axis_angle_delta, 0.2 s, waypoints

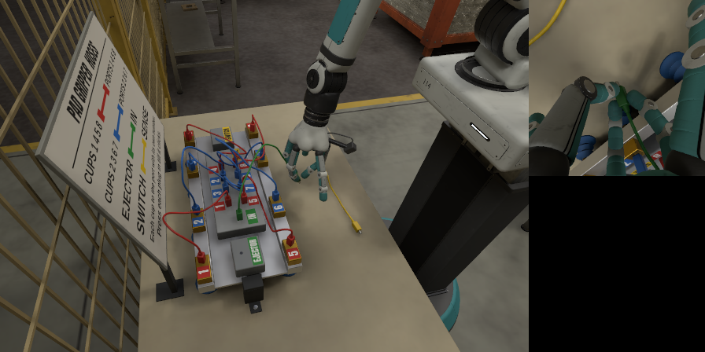R 467 -18 71, 19 17 -97, 98 -14 16, 15, tips 0 -9 145, 99 -32 140, 13 15 147, -13 14 146, -102 -33 138. Base. Camera 695 518 668, -16 -67 -73, -97 22 1

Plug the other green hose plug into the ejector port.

position: -0.1 0.0 0.2; gripper: 0.4; thumb: 0.0 -0.8 0.2; index: 1.3 -0.4 -0.9; middle: -0.5 -0.3 0.0; ring: 0.5 -0.1 0.1; little: -1.1 -0.3 -0.9
base: 0.0 0.0 0.0
